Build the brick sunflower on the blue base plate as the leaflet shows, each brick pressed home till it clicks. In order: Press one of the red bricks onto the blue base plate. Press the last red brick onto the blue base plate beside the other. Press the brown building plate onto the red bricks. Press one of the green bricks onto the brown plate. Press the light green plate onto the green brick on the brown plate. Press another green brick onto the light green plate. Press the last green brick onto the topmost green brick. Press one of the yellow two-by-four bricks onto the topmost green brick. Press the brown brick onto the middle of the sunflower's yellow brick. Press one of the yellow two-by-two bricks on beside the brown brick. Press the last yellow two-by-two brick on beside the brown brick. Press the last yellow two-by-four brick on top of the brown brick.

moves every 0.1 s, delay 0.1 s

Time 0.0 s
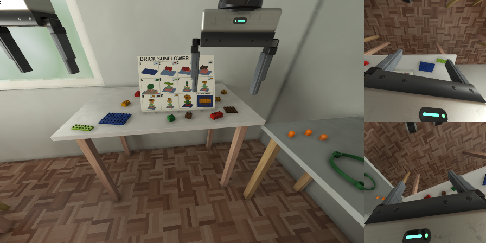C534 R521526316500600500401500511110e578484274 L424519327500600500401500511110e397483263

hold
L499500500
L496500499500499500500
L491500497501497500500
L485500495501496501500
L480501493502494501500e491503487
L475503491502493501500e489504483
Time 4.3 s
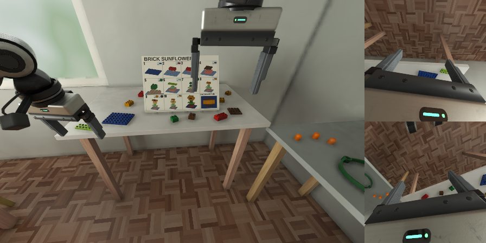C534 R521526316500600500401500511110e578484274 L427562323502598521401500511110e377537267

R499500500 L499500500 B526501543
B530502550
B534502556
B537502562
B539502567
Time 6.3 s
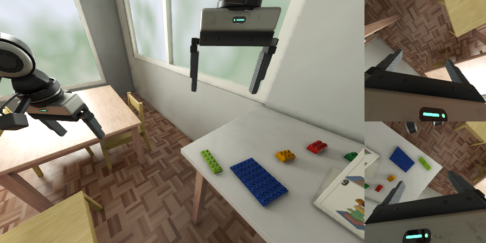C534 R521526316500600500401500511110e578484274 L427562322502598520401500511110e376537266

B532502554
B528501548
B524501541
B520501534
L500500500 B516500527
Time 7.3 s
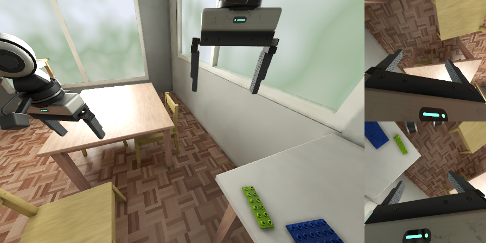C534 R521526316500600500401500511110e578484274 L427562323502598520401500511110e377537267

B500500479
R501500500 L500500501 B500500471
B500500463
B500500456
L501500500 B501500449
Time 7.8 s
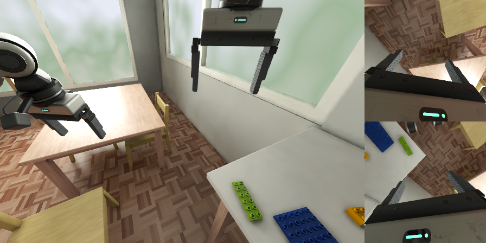C534 R521526316500600500401500511110e579484273 L427562323502598520401500511110e378537269

B500500443
R501500500 B500500437
B500500432
B500500428
L500500501500501500500 B500500424
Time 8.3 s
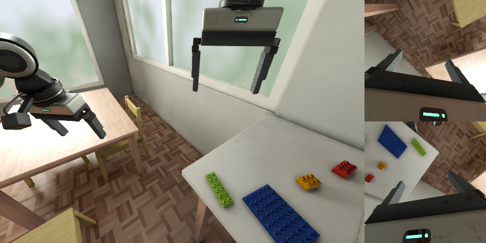C534 R521526316500600500401500511110e580484272 L427562323502598520401500511110e378537271

B500500421
L501500500 B500500418
B500500417
B500500417
B500500417
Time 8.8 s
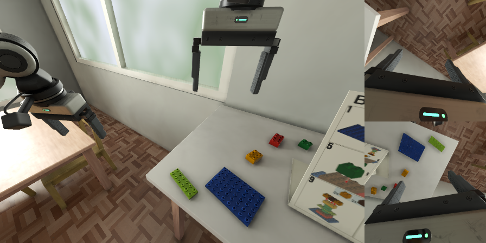C534 R521526316500600500401500511110e579484274 L427562323503598520401500511110e377537268

B500500418
B500500420
B500500422
B500500425
B500500430
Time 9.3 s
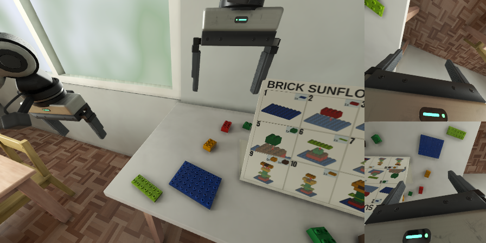C534 R521526316500600500401500511110e579484274 L427562323503598520401500511110e377537268

B500500435
B500500440
L499500500 B500500446
B500500453
B500500460
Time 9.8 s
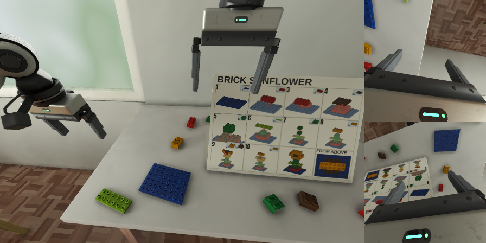C534 R521526316500600500401500511110e579484274 L427562323502598520401500511110e377537268

B500500467
R499500500 L500500499 B500500474
B500500482
R499500500 L499500499500499500500 B500500491
hold
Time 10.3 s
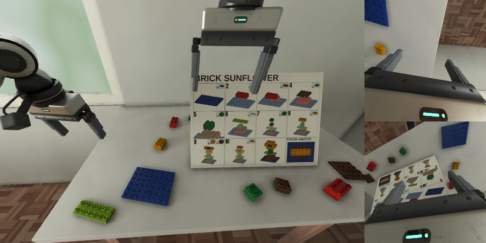C534 R521526316500600500401500511110e578484274 L427562323502598520401500511110e377537267

L499500500
hold
hold
L509501508500500500460
L518502516500500500460
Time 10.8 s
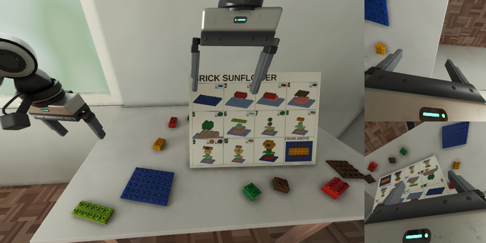C534 R521526316500600500401500511110e578484274 L427562323502598520401500510110e378538269

L528503525500501500460
L533503531500500500486
L537504534e531498540
L538504535e530494535
L538503535501501500500
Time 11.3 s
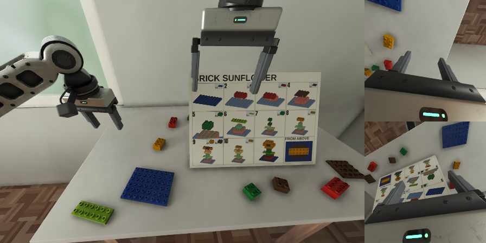C534 R521526316500600500401500511110e578485274 L444564338502598520401500511069e392539289

L538504535
L539504536501501500500
L539504536
L538504536501501500500
L538504535
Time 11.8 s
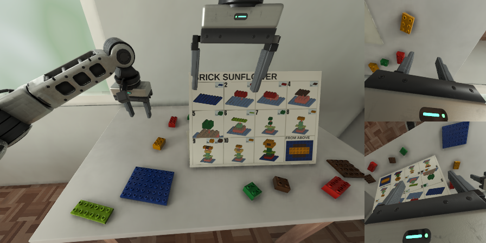C534 R521525316500600500401500511110e578484274 L464566357502598520401500512056e414537304

L538506535
L537509535
L534513532501501499500
L529518528
L519522519
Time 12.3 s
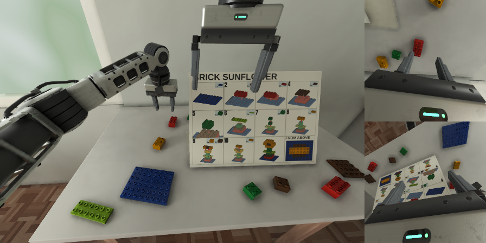C534 R521525316500600500401500511110e578484274 L482570374502598520401500513056e435535310

L510522510501500500500
L503516504
L500509502
L499504501
L499502500
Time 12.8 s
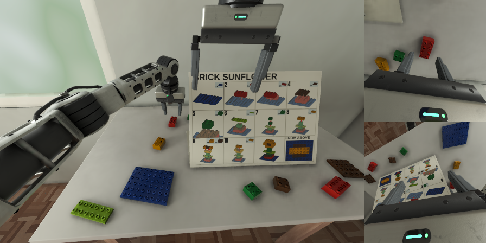C534 R521525316500600500401500511110e578484274 L488579379503598521401500513056e444537311

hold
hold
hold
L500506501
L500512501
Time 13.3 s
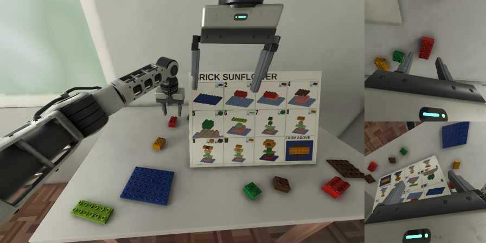C534 R521525316500600500401500511110e578484274 L488579379503598521401500513056e444538311

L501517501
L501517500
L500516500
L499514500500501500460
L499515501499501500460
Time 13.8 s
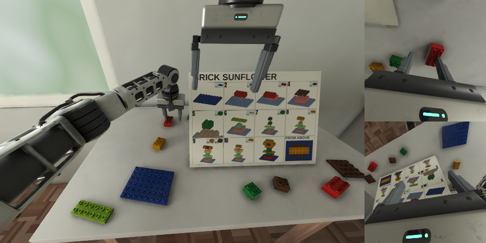C534 R521525316500600500401500511110e578484275 L487585380502598522401499513041e444541311

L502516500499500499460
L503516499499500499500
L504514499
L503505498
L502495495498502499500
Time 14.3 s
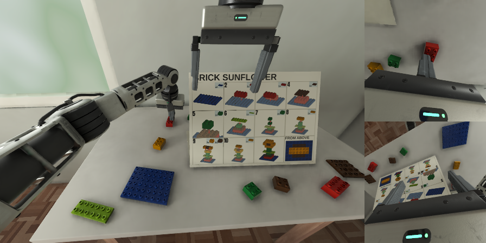C534 R521525316500600500401500511110e578484275 L487585380502598522401499514000e444541311

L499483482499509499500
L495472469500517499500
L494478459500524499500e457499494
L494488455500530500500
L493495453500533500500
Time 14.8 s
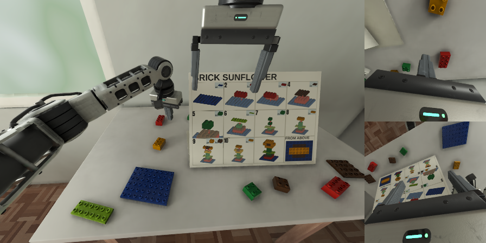C534 R521526316500600500401500511110e578484274 L486577365509598520409500541000e431542309

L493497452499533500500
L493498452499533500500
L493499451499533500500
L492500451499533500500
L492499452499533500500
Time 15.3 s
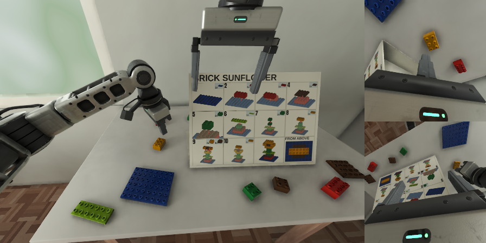C534 R521526316500600500401500511110e578484274 L482576340518598511448500586000e413546303

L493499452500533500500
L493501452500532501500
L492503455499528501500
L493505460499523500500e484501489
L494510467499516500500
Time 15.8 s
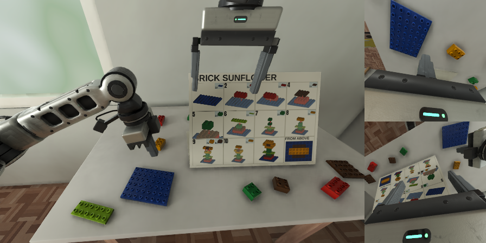C534 R521526316500600500401500511110e578484274 L478577313521598499505500600000e401548295

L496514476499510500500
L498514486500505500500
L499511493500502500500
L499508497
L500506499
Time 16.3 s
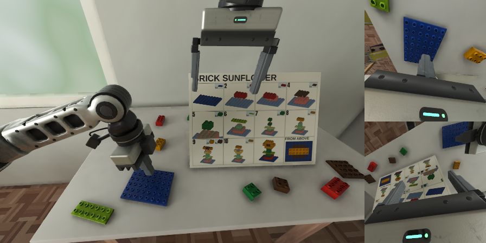C534 R521526316500600500401500511110e578484274 L477583306521598497515500599000e398550292

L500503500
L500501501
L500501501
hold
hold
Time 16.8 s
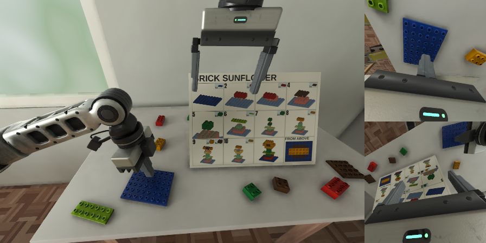C534 R521526316500600500401500511110e578484274 L477584306521598497515500599000e398551292

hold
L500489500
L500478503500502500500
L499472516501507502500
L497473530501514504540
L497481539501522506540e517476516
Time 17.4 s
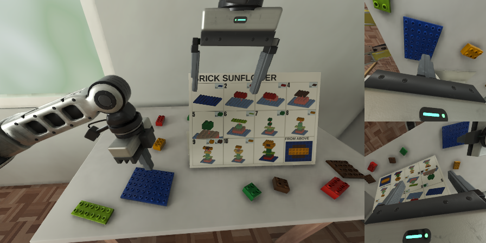C534 R521526316500600500401500511110e578484274 L476575311519598496522499598000e402546296

L497490543503527507540e515468514
L496496546504528507519e518476513
L496499548505529507500e519481512
L496502548506529506500e521484511
L496502548507529506500e521490510
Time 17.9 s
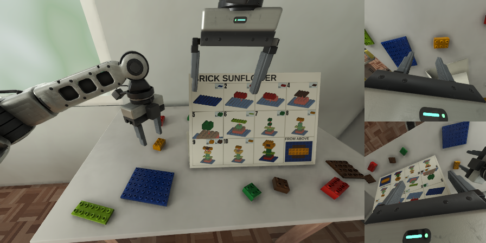C534 R521526316500600500401500511110e578484274 L474571332505600495562501578057e410535302

L496502549507529505500e521494509
L497502549508529504500e519494507
L498503549508529503500
L498503550509529503500
L499505549509529502500
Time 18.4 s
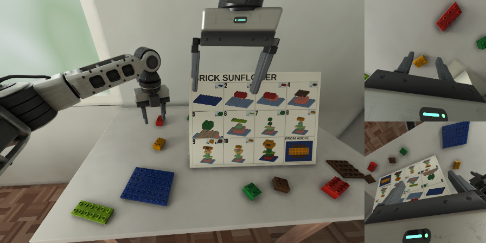C534 R521526316500600500401500511110e578484274 L472571360497600508595500530057e424530308

L499509547509528501500
L499516541508523500500
L499521533506516500500
L500522521503508500500
L501519510
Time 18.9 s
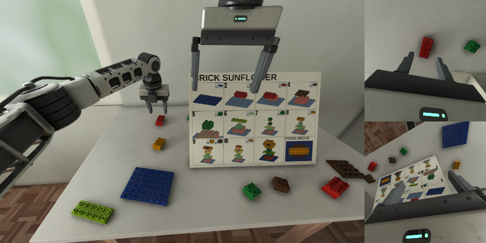C534 R521526316500600500401500511110e578484274 L472578381502598520600500491057e433533310

L500512503
L500505500
L500502500
hold
hold
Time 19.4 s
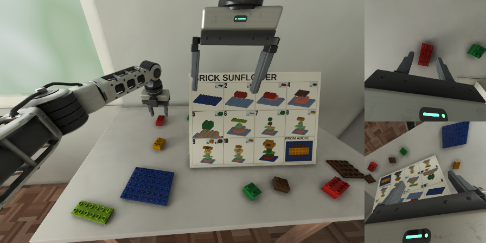C534 R521526316500600500401500511110e578484274 L472583383502598521599500490057e433535310

hold
L501507501500501500500
L502514502
L501517502
L501514501500500500460
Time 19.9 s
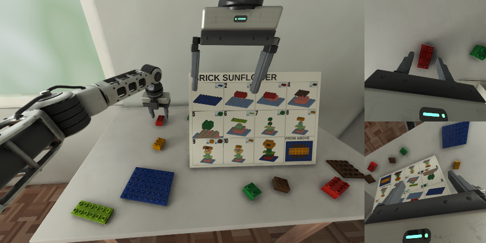C534 R521526316500600500401500511110e578484274 L472587383502598520599500489057e434538310

L500509500500500500460
L500504500500500500462
hold
L499501500
L499493499
L499484497500499500500
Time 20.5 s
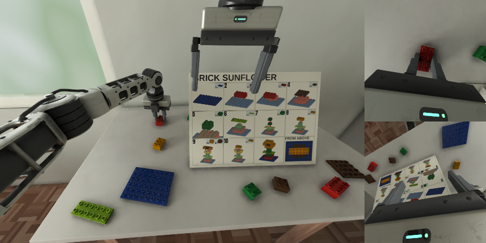C534 R521526316500600500401500511110e578484274 L472589383502598520599500489030e435538310

L500474486500495500500
L501471473500490500500
L500476462500482500500
L500485454499475500500
L500493450499471500500e477497493
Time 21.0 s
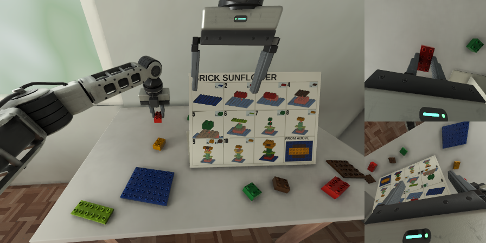C534 R521526316500600500401500511110e578484274 L472577371498598521600500509030e425535308

L500497449499470500500
L501499448499470500500
L501500448499470500500
Re499500500 L501500448499470500500e490491496
L501500448499471500500e490478495
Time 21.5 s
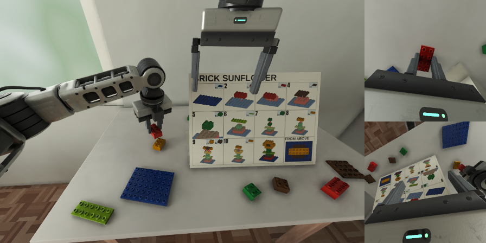C534 R521526316500600500401500511110e578484274 L473576343488598518580500559030e416535305

L500500447499470500500e493473495
L501501447499470500500e496476496
L501501448499471500500e499480497
L501502450499473500500e499488498
L501504454499477500500
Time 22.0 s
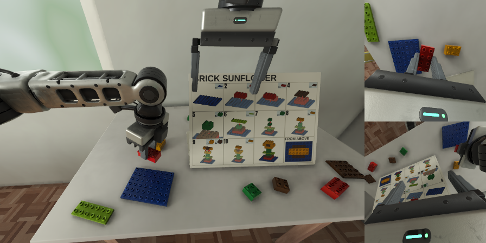C534 R521526316500600500401500511110e578484274 L473576313480598508535499594030e412522303

L502506460499482500500
L502510469499488500500
L501514478499493499500
L500514487
L500511493
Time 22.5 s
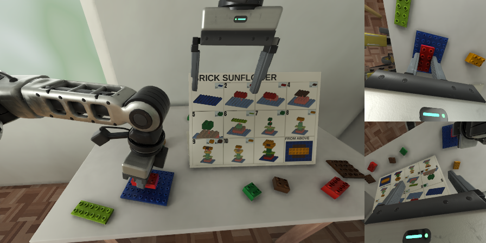C534 R521526316500600500401500511110e578484274 L474581299480598504515500599030e414524303

L501508497
L501506500
hold
hold
L500500500
